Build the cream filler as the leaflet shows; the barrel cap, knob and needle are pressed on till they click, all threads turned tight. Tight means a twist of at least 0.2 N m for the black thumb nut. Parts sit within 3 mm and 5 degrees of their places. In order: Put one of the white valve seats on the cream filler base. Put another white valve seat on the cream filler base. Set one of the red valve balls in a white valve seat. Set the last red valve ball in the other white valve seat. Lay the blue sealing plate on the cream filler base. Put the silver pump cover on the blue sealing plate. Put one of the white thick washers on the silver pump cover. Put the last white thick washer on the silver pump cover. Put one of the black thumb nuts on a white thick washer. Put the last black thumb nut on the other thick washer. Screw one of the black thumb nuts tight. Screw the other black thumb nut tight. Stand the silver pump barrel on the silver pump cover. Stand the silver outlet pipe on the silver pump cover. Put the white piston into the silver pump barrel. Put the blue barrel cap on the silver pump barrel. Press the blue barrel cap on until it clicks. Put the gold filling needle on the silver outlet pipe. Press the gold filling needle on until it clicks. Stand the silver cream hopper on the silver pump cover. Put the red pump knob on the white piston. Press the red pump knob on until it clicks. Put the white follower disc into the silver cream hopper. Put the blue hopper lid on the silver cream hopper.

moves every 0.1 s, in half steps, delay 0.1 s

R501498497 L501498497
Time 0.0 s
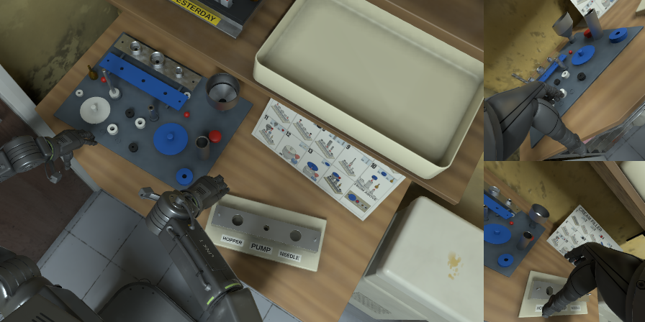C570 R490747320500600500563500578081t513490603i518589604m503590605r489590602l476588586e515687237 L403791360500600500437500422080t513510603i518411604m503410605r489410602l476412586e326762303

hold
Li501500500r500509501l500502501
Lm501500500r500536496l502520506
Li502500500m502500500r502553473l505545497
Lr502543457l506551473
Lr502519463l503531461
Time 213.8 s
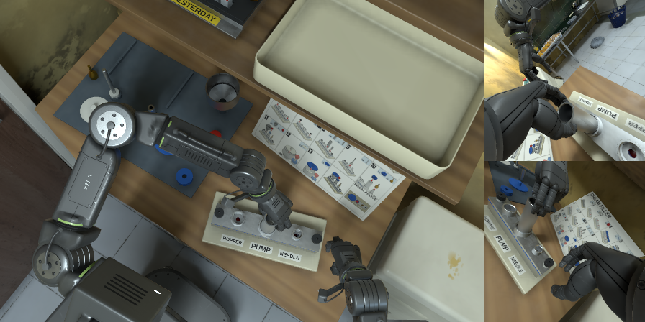C570 R570770289500600500494500600033t513517604i520562605m505562605r492534555l482532550e573732191 L533769313501600502423500563033t513482604i520437605m506437605r492465547l482465543e445712348

L496520500
L496514500
L497506499
Lt503480495m499511497r500499499
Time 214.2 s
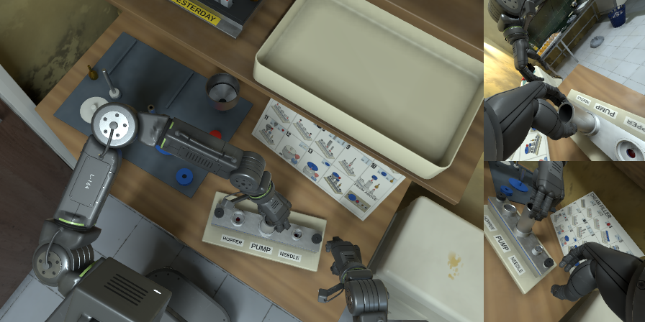C570 R570770289500600500494500600033t513517604i520562605m505562605r492534555l482532550e573732191 L533772313501600502422500563033t513482604i520437605m506437605r492465547l482465543e446713348

hold
hold
R516508501 Lt501484496i499507499m500507497
R536518499 Lt500495499i500502500m500502499
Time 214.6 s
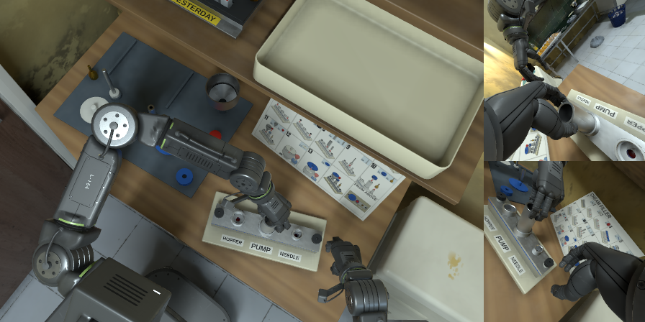C570 R571770289500600500494500600033t513517604i520562605m505562605r492534555l482532550e574732191 L533772313501600502423500563033t514483604i520437605m505437605r492464547l482465543e446713348

R560538498 L497496499t499500500i500499500m500499500
R571552494 Lt499501500i500499500m500499500
R564554471 L497494499t500502500i500498500m500498500
R545544444 L496490500t500502500i500498500m500498500
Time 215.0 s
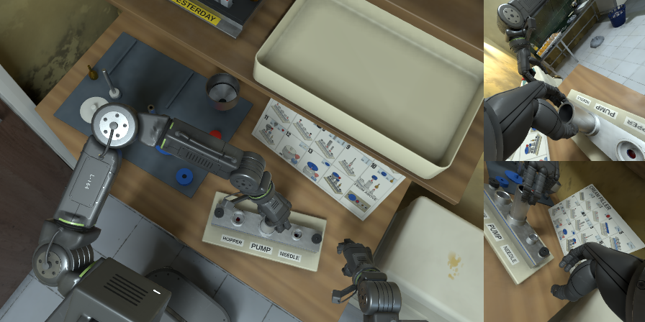C570 R580776288499600500494500600033t513517604i520562605m505562605r492534555l482532550e574733191 L533772313501600502422500563037t514485604i520435605m505435605r492464547l482465543e446713348

R525526432 L494468501t500507500i500495500m500495500r500501501l500500501e495484496
R511510440 L486448507500496500500t499504500i500497500m500498500r500502502
R500502462 L458446536500488500500t499504500i500497500m501497500r500502505l501502504
L426462566500478500500t499501500i500501500m501499500r500501504l500501503
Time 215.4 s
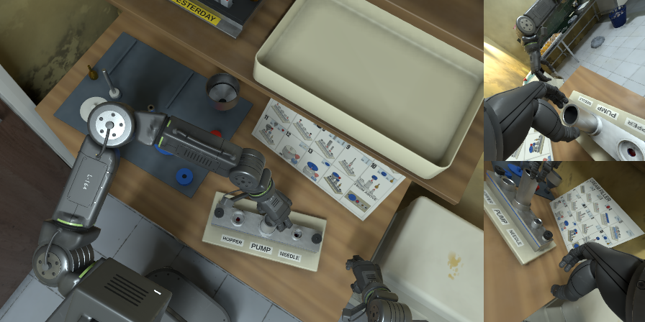C570 R585781278500600501494499600033t513517604i520562605m505562605r492534555l482532550e570739183 L531766314501600502421500561046t513490604i520431605m505432605r492466549l482466545e442710348

L404478591500472500500i500501500l501502503e386490524
L394490599498470501500t500499500i500501500r500500505l500501504e377494520
L392498600498470501500i500501500m500501500r500500502l500500501e376502513
L396504598498468501500t500498500i500502500m500502500r500500503l500500502e380512509
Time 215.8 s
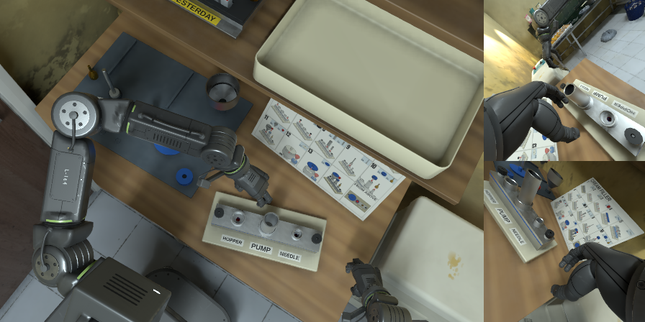C570 R585781277500600500494500600033t513517604i520562605m505562605r492534555l482532550e570740182 L515763330501600501412501548046t513490605i520431605m506431605r492466554l482467549e422709352

L397512600499468503500t500494500i500503500m500503500r500500501e385522504
L397520601499468503500t500498500m500502500e390530501
L397530601499470503500t500496500i500502500m500502500e396534496
L398536603498468501500t500501500i499500500m499500500e403540492
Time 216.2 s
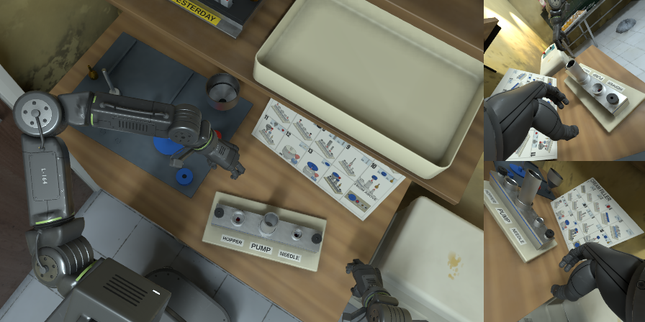C570 R585781277500600500494500600033t513517604i520562605m505562605r492534555l482532550e570740182 L499766347501600501405501531039t513486605i520434605m505434605r492466555l482468550e403713352

L397536601501468502500t500495500i500503500m500503500e408542488
L397532601501468502500t499500500i500500501m500501500e411550486
R499498498 L397530600501468502500t500494499i500503500m500503499e418550482
L397528600501470502500t500500499i500501500m500501500e424556481
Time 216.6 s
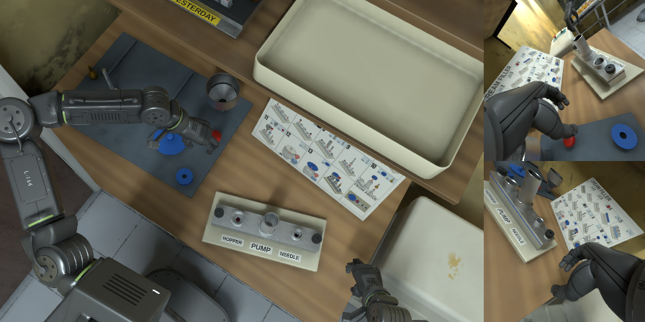C570 R585781277500600500494500600033t513517604i520562605m505562605r492534555l482532550e570740182 L484771362501600500401501515036t512484605i520435606m505436605r492466555l482468550e391719350

L396526602499472503500t500501500e435550480
L396524602499478503500t500502501i500501500m500501501e447544481
L396526602501486502500t500496500i500503500m500502500e459534483
L397526601501492502500t500499500i500501500m500501500
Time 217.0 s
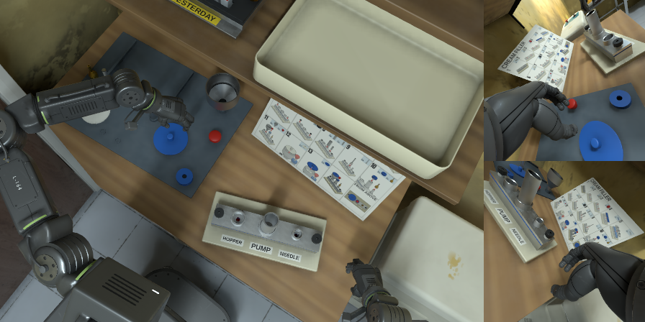C570 R585781277500600500494500600033t513517604i520562605m505562605r492534555l482532550e570740182 L465776381500600499400500500033t513483605i520438605m505437605r492466555l482468550e378729346

L399528601
L404532593t500502500
L430542569
L458550540
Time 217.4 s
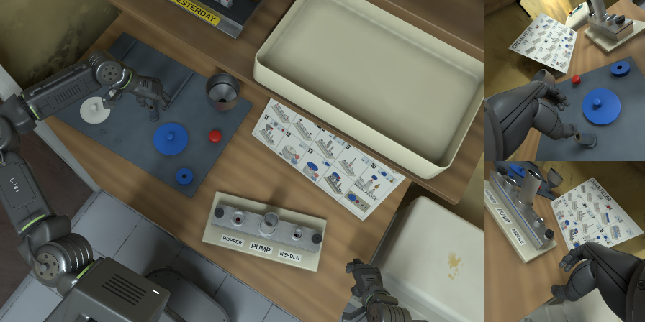C570 R585781277500600500494500600033t513517604i520562605m505562605r492534555l482532550e570739182 L450781396500600499400500498033t512483604i520438605m505438605r492466555l482468550e375733345

L482540516
L493522504
hold
hold
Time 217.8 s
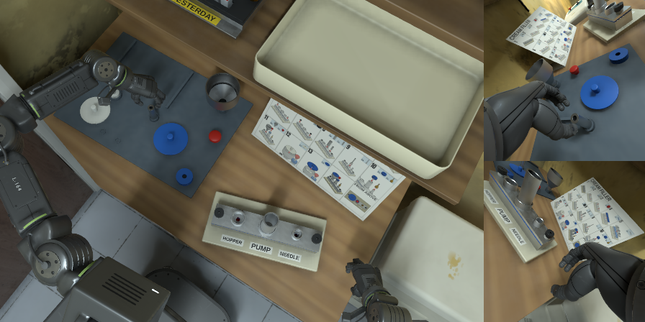C570 R585781277500600500494500600033t513517604i520562605m505562605r492534555l482532550e570739182 L448786398500600500400500498033t512484604i520438605m505438605r492466555l482468550e376734346

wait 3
L501498497
R501498497 L503498496
hold
hold
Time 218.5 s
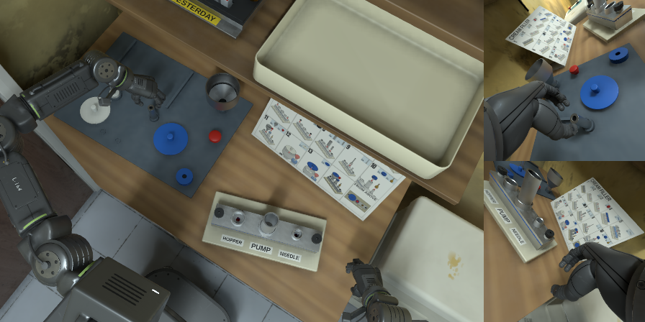C570 R585781277500600500494500600033t513517604i520562605m505562605r492534555l482532550e570739182 L448786398500600500400500498033t512484604i520438605m505438605r492466555l482468550e376734346

hold
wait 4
L497516499t500499500i500501500m500501500
L498532501t500498500i500502500m500502500
L498542501t500495500i500503500
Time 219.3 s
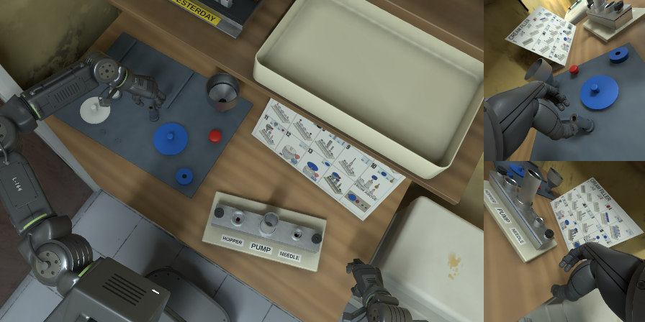C570 R585781277500600500494500600033t513517604i520562605m505562605r492534555l482532550e570739182 L448788398500600500400500498031t513483604i520439605m505439605r492466555l482468550e376735346

L498540501t500498500m500502500
L497530499t500494500i500507500m500507500
L499516498t500490500i500511500m500511500
L499506498501500497500t500496499i500502499m500502499
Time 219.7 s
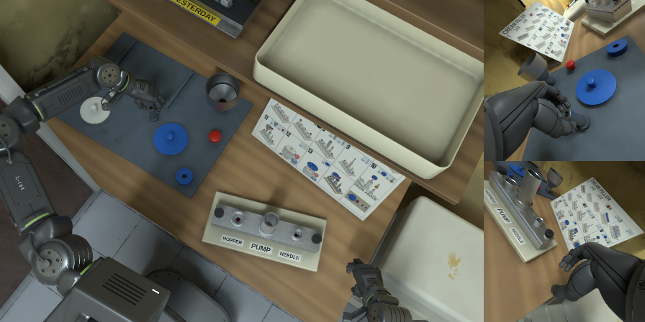C570 R585781277500600500494500600033t513517604i520562605m505562605r492534555l482532550e570739182 L448794399500600500400500498017t513476604i520446606m505446605r492466555l482468550e376736347

Lt500501500i500502500m500501500
Lt500501500m500502500
Lt501494499i499505499m500504499
Lt501488497i499507498m500506498r500500498l501499498
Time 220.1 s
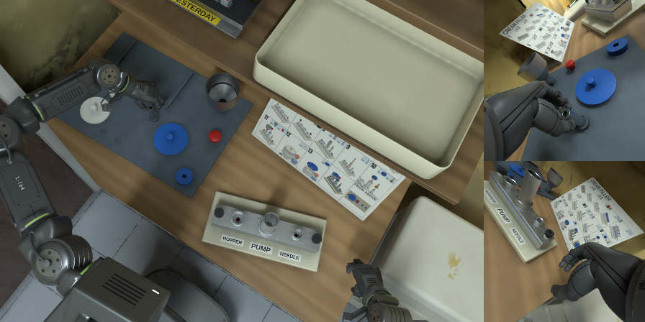C570 R585781277500600500494500600033t513517604i520562605m505562605r492534555l482532550e570739182 L448794399501600500400501498015t512475604i520448606m505448605r492466555l482468550e376736347

Lt501485495i499508497m500506497
L502486495r500500497
L507462492i499508498m500506498l500500498
L528446476r500500498
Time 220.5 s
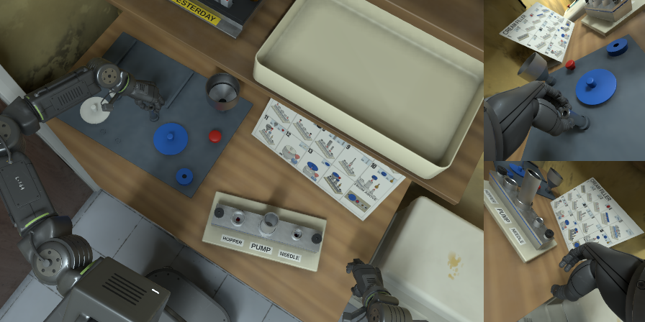C570 R585781277500600500494500600033t513517604i520562605m505562605r492534555l482532550e570739182 L449793398501600500400501498012t512473604i520448605m505449605r492466552l483467547e376736346

L560442455r500500498l500500498
L586448436t502488496r500500498l500500498
L602454424
L609460420i498508497m499506497r500500498l500499498e542466519
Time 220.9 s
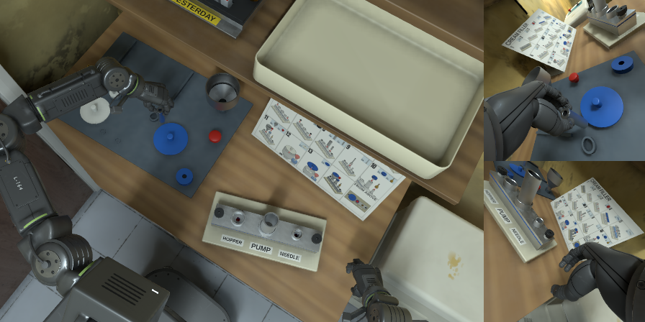C570 R585781277500600500494500600033t513517604i520562605m505562605r492534555l482532550e570739182 L461784390500600500400500498012t513473604i521449606m506449605r492466550l482467545e378733347

L608464418e552462522
L608468418e559454521
L608470418t501487496r500499499l500499499
L610472417
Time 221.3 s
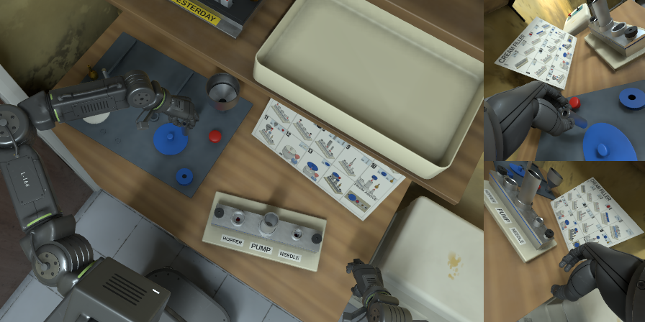C570 R585781277500600500494500600033t513517604i520562605m505562605r492534555l482532550e570740182 L479779377500600500400500498011t513473604i520449605m505450604r492466548l482465544e387726351

L610472417
L610474417e594454516
L611474419r499499499e600452510
L611476419e608452504
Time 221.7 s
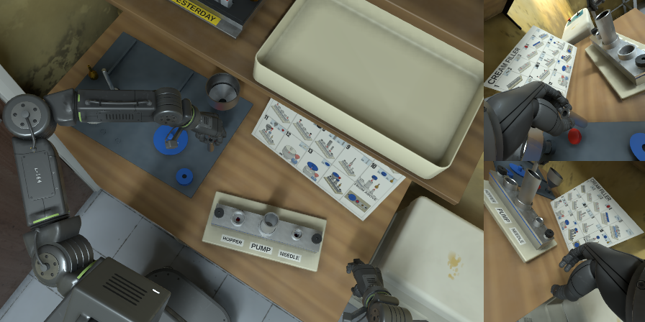C570 R585781277500600500494500600033t513517604i520562605m505562605r492534555l482532550e570740182 L496775365500600500400500498011t513473604i520449605m505450604r492465548l482465543e398721353

L611476419e612456498
L608476418e613458490
L606476415e613460483
L602476410e611462475
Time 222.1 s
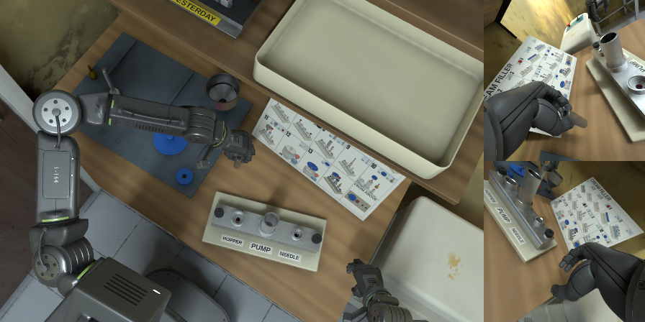C570 R585781277500600500494500600033t513517604i520562605m505562605r492534555l482532550e570740182 L515771352500600500400500498011t513473604i520449605m505450604r491465547l482465543e416712353

L599478405e610466469
L595480401e608468461
L590484396e607472455
L586488394e604476448
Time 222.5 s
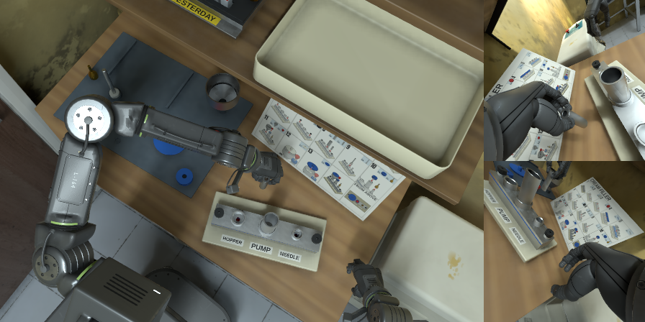C570 R585781277500600500494500600033t513517604i520562605m505562605r492534555l482532550e570740182 L534768334500600500400500498011t513473604i520449605m505450604r491465547l482465543e439705347

L583492391e601480442
L579498388e599486439
L575502388e596490434
L561512405e582498441
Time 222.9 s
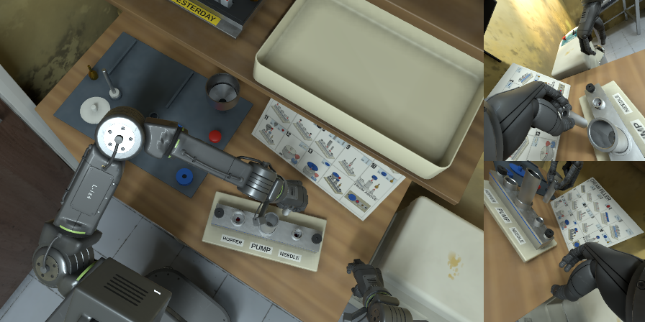C570 R585781277500600500494500600033t513517604i520562605m505562605r492534555l482532550e570740182 L548767315500600500400500498011t513473604i520449605m505450604r491465547l482465543e455702336

L538528435t500487496r500499500e559506458
L518530466
L504522486
hold
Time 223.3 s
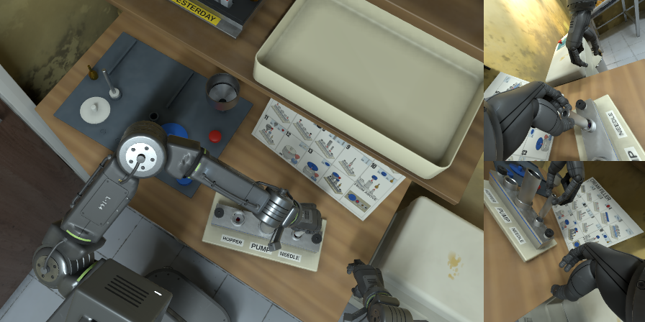C570 R585781277500600500494500600033t513517604i520562605m505562605r492534555l482532550e570740182 L553772307500600500400500498011t512473604i520449605m505449604r491464547l482465543e463702331

L496502500
hold
hold
hold
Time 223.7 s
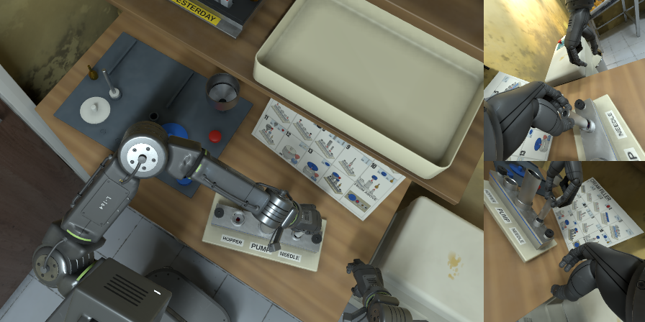C570 R585781277500600500494500600033t513517604i520562605m505562605r492534555l482532550e570740182 L553772307501600500400501498011t512473604i520449605m505449604r491464547l482465543e463702331

hold
L496498500
L494498501
hold
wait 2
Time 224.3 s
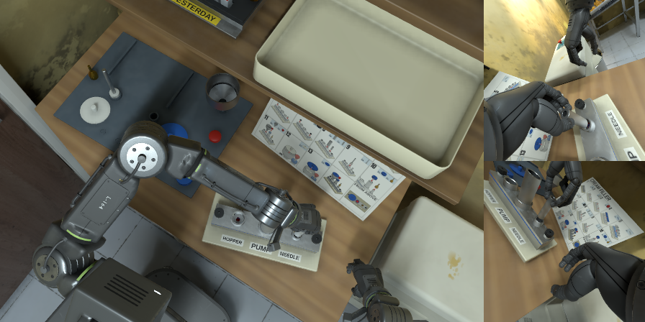C570 R585781277500600500494500600033t513517604i520562605m505562605r492534555l482532550e570740182 L553772307501600500400501498011t512473604i520449605m505449604r491464547l482465543e463702331

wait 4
L496504500499500498500
L496512500498500496500e502516512
L496516500e502524517
L496516500
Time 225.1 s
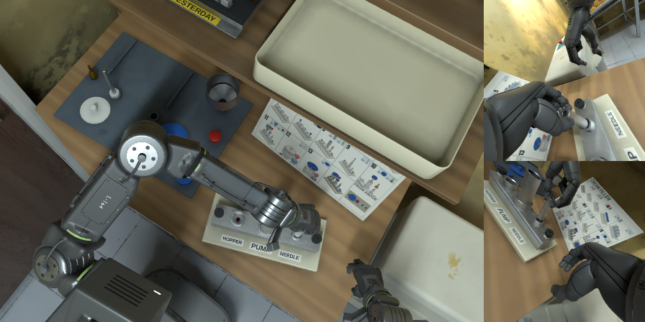C570 R585781277500600500494500600033t513517604i520562605m505562605r492534555l482532550e570740182 L553773307502600499400502498011t512473604i520449605m505449604r491464547l482465543e463703332

L496518500499500498500
L497520499
L497522499
L497522499e507524510
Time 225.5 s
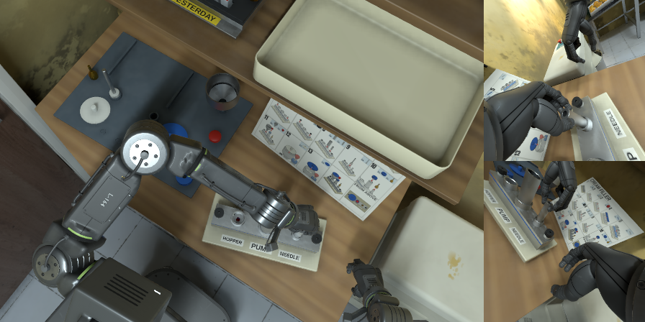C570 R585781277500600500494500600033t513517604i520562605m505562605r492534555l482532550e570740182 L553777307502600499400502498011t512473604i520449605m505449604r491464547l482465543e463706334

hold
L496508500
hold
hold
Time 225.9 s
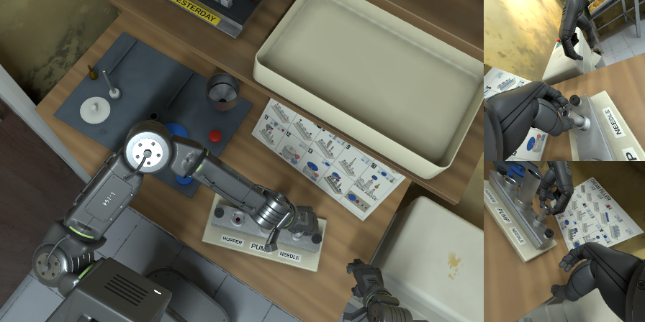C570 R585781277500600500494500600033t513517604i520562605m505562605r492534555l482532550e570740182 L553780307502600499400502498011t512473604i520449605m505449604r491464547l482465543e464708335

hold
hold
Lt500490497i499506498m500504499
L497496499t500497499i500502499m500501499
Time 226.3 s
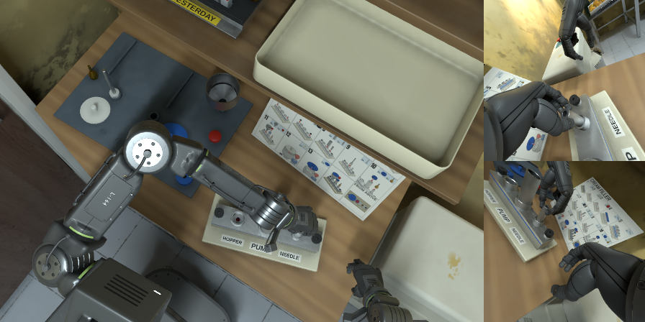C570 R585781277500600500494500600033t513517604i520562605m505562605r492534555l482532550e570740182 L553780307502600499400502498011t512473604i520449605m505449604r491464547l482465543e464708335

Lt500501500i500499500m500499500
L497494499t500501500i500499500m500499500
Lt500502500i500498500m500498500
L497490499t500502500i500498500m500498500
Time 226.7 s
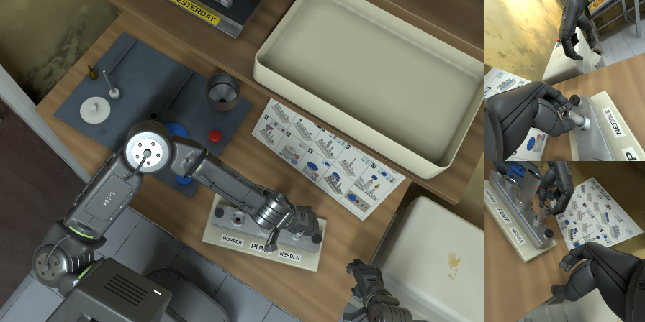C570 R585781277500600500494500600033t513517604i520562605m505562605r492534555l482532550e570740182 L553779307502600499400502498016t512476604i520447605m505447605r491464547l482465543e463708335

L496468500t500505500i500493500m500494500r500501501l500501501
L491442505t501502500i500496500m500497500r500502502
L470422525500496500500t501504500i500495500m500495500r500502503l501502503
L446416547500490500500r500501505l501501504e432462522
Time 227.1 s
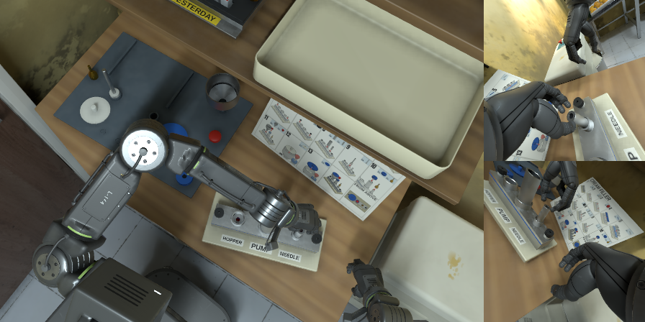C570 R585781277500600500494500600033t513517604i520562605m505562605r492534555l482532550e570740182 L552772309502600499400502498024t512479604i520442605m505443605r491466549l482466544e460706336

L421426569500482500500m501497500e411458529
L406442579498476501500r500500503l500500502e400460530
L394462585499474503500r500500502l500500501e394470531
L389478586499472503500r500500502l500500501e389480529
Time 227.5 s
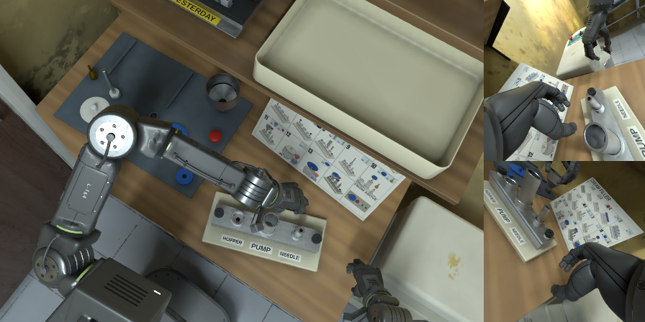C570 R585781277500600500494500600033t513517604i520562605m505562605r492534555l482532550e570739182 L538761321503600499401503486029t513481604i520440605m506440605r492466554l482467548e444699341

L385492586501472502500l500500501e388490527
L386500587501472502500r500500501l500500502e388498523
L386506587499472503500t500496500i499503500m500502500l500500501e389506520
L386508587499472503500t500500501i499501500m500501500e389514518
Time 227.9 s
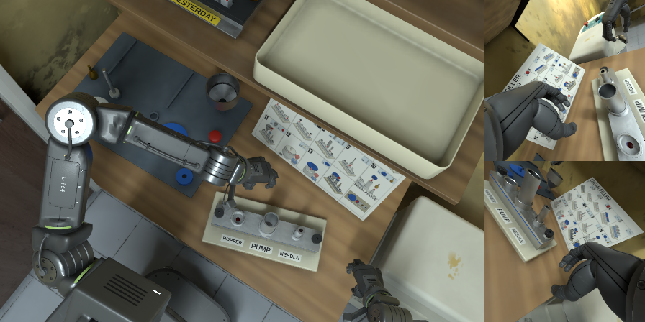C570 R585781277500600500494500600033t513517604i520562605m505562605r492534555l482532550e570740182 L522760334503600500404502472029t513481604i520440605m506440605r492466555l482467550e429697344

L386510587500472504500t500496500i499503500m500502500e389520513
L386508589502472504500t500501500i500499500m500500501e389532513
L386506589501474502500e388552514
L387504591501472502500m500499500e388564511
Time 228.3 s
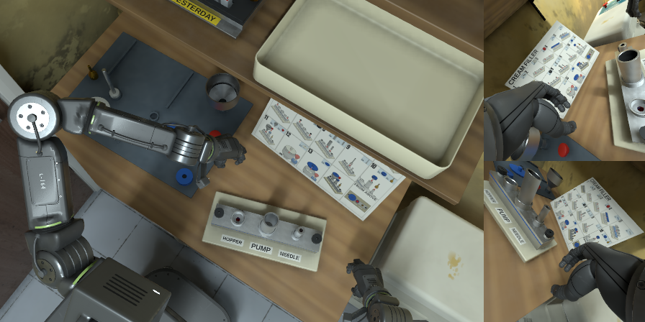C570 R585781277500600500494500600033t513517604i520562605m505562605r492534555l482532550e570740182 L502761350502600500410501456026t513480604i520441605m506441606r492466555l482467550e406703347

L386502592499472503500e394566504
L386502592500472504500e400572499
L386500592500472504500
L385500590502474504500i500501500
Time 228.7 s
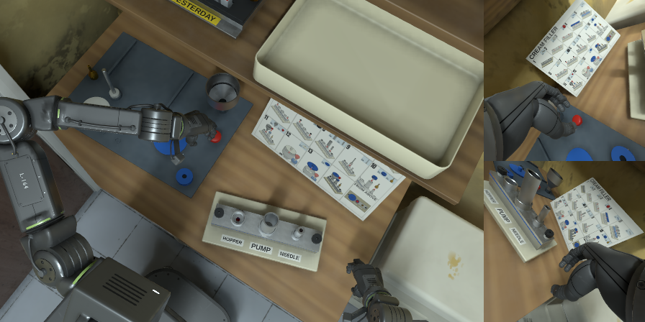C570 R585781277500600500494500600033t513517604i520562605m505562605r492534555l482532550e570740182 L483762365501600500418500443027t513480604i520440605m506440605r492466555l482467550e388714347

L386500589501480502500m500501500
L386498589501486502500
L386500587
L384500588
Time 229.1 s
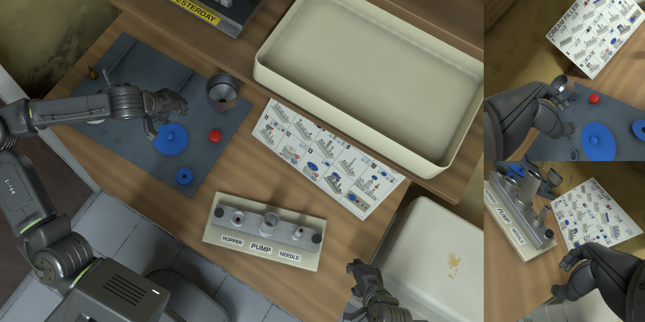C570 R585781277500600500494500600033t513517604i520562605m505562605r492534555l482532550e570740182 L465761380500600500424500435026t513480604i520441605m506441605r492466555l482467550e375725343

L384500588t500499500
L384500588
L385500586
L385500586t500501500
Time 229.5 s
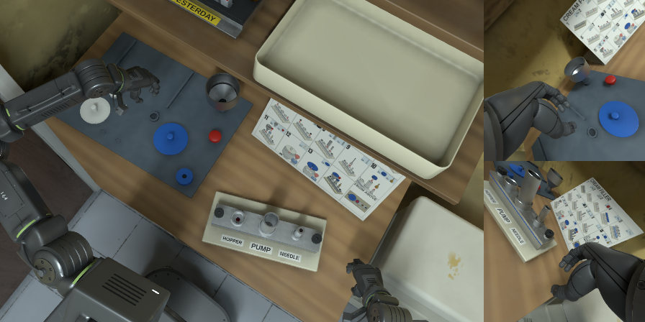C570 R585781277500600500494500600033t513517604i520562605m505562605r492534555l482532550e570740182 L446761395500600500424500435025t513480604i520441605m506441605r492466555l482467550e367733339

L384500584t500500501
L384502584e490506489
L385504581t500499500e499496498
L392510577
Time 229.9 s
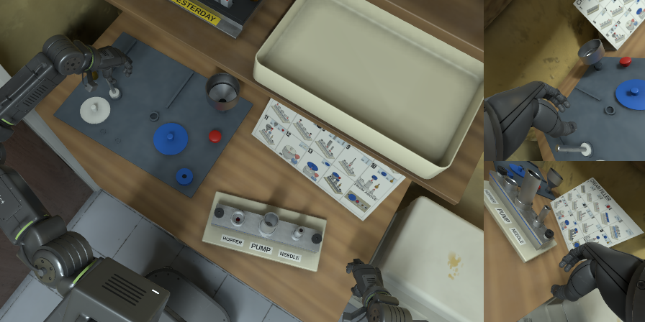C570 R585781277500600500494500600033t513517604i520562605m505562605r492534555l482532550e570740182 L427762409500600499424500435026t513480605i520441605m506441605r492466555l482467550e365735337

R499500498 L421524555
L453538531
L480534513
hold
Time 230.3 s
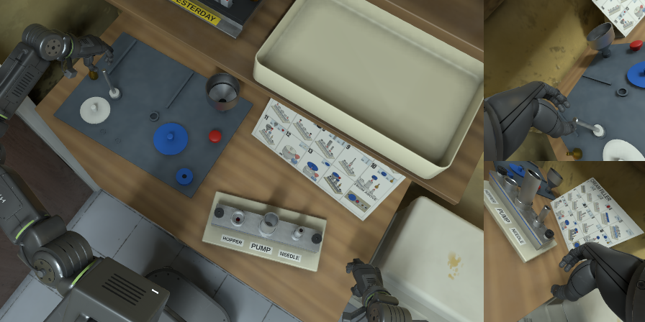C570 R585781277500600500494500600033t513517604i520562605m505562605r492534555l482532550e570740182 L417767416500600500424500435025t513479604i520441605m506441605r492466555l482467550e365735338

hold
hold
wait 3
L501498497
L503498496
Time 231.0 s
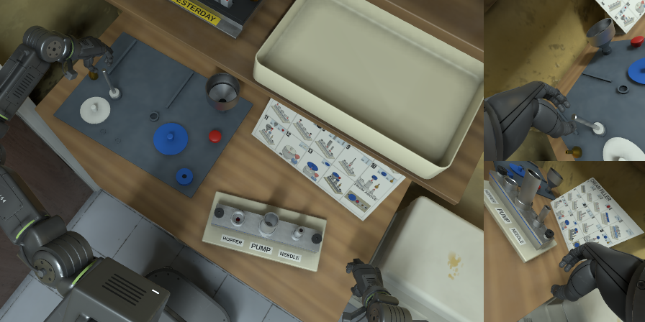C570 R585781277500600500494500600033t513517604i520562605m505562605r492534555l482532550e570740182 L417768417500600500424500435025t513479604i520441605m506441605r492466555l482467550e365735338

hold
hold
hold
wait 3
L498514496i500501500m500501500
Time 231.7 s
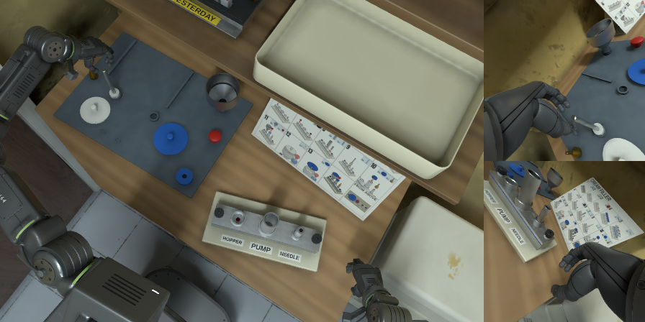C570 R585781277500600500494500600033t513517604i520562605m505562605r492534555l482532550e570740182 L417768417500600500424500435025t513479604i520441605m506441605r492466555l482467550e365735338

L498528496500498500500m499500500
L498540496t500495499i500502499m500502499r500500499
L499542498t500498500i500502500m500502500r500500501
L499542498t500497500r500499500
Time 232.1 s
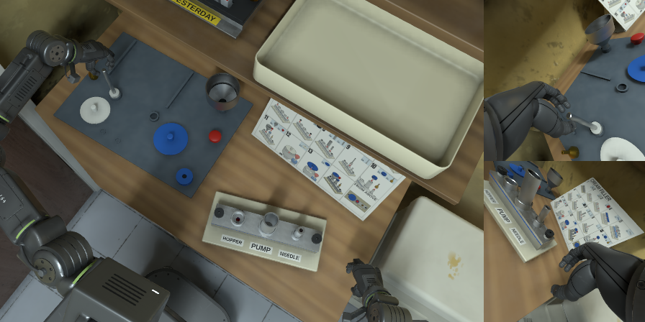C570 R585781277500600500494500600033t513517604i520562605m505562605r492534555l482532550e570740182 L417773416500600500425500434021t513477604i520443605m505443605r492466555l482467550e365737337

L499536498t500495499i500503500m500503500r500500498l501500498
L501524497t500501500i501500500m500501500r500501500l501500500
Li500499500r500500501
Li500499500m500499500r500500501l500500501
